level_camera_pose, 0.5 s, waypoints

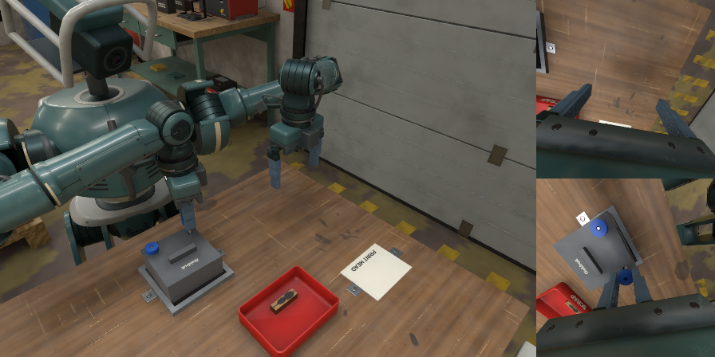R -158 485 534, 0 100 0, -43 0 90, 23. L 59 451 649, 1 100 1, 73 -1 69, 110. Base. Camera 586, 0 59 81, 100 0 0
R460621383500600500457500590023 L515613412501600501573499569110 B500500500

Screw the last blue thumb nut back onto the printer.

R460624383501600500457500590014
